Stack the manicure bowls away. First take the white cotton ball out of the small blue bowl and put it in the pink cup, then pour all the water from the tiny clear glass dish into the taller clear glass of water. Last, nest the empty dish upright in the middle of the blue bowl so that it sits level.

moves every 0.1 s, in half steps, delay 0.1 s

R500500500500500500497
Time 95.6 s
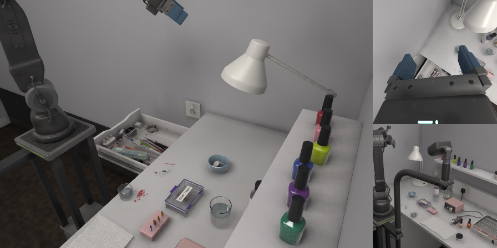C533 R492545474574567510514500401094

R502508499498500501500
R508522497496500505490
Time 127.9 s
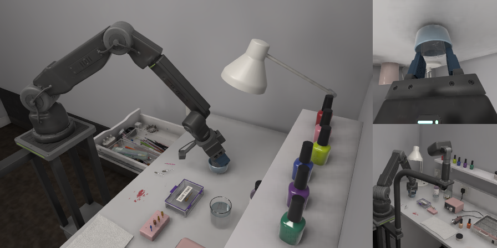C533 R520656433548587515470500595046

R500500500500500500505
hold
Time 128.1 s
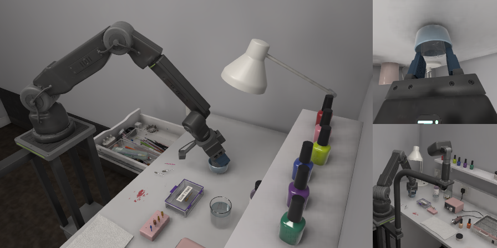C533 R520656433548587515470500595046

hold
hold
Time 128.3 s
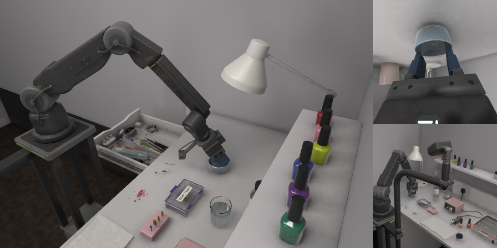C533 R520656433548587515470500595046

hold
R500496500500500500508
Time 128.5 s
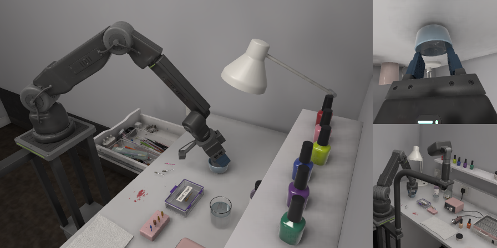C533 R520656433548587515470500595051

R500490500
R496478501500500500515
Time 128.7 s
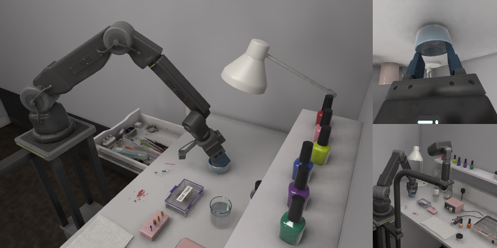C533 R520656433548587515470500595051

R488464501
R473452500500500500508
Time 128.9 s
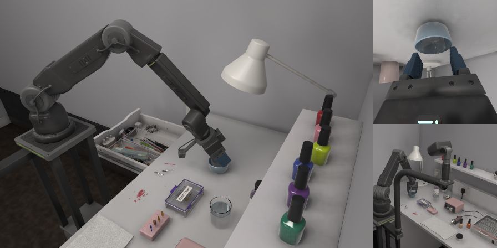C533 R520654433548587515470500595065

R451448502
R440450503500500500505
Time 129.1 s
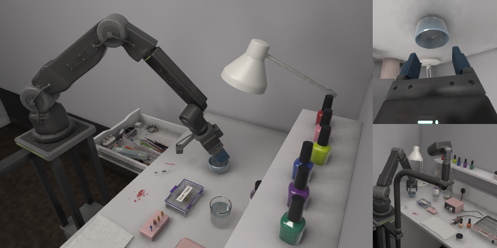C533 R518649433548587515470500595074

R440456503
R450466503
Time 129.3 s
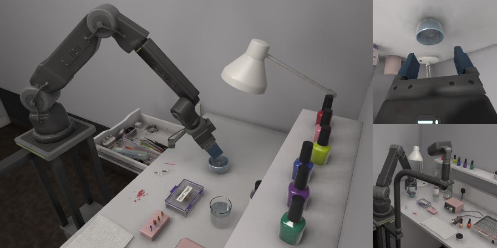C533 R511643434548587515470501595078

R466478501
R483488500
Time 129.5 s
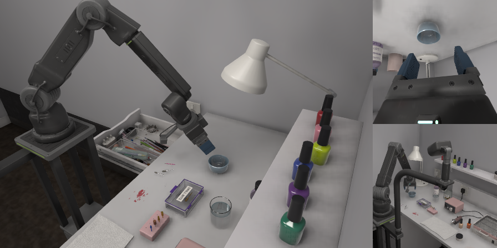C533 R505639434548586515470501595079

R493494500
hold
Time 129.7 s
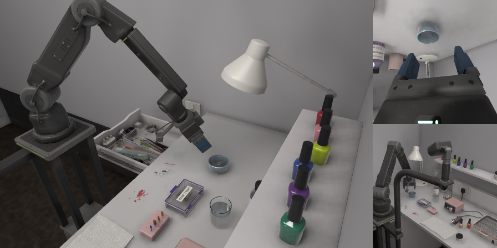C533 R503637434548586515470501595079

hold
hold
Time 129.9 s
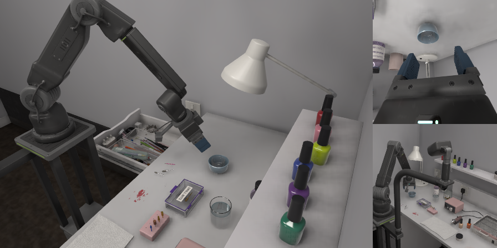C533 R503637434548587515470500595079

hold
hold
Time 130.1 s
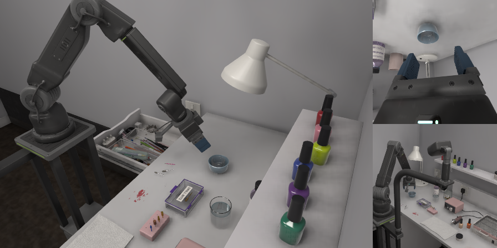C533 R503637434548587515470500595079

hold
hold
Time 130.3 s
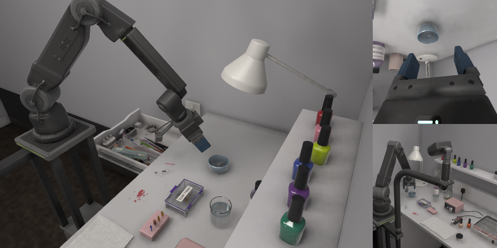C533 R503637434548587515470500595079

hold
hold
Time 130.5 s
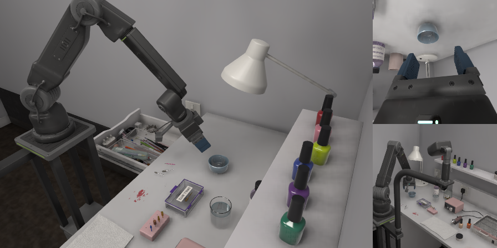C533 R503637434548587515470500595079

hold
hold
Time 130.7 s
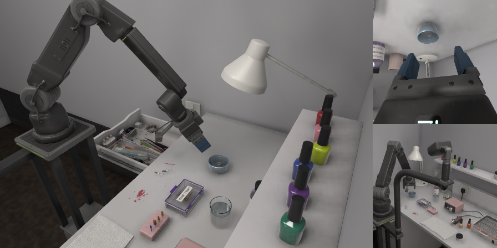C533 R503637434548587515470500595079

hold
hold
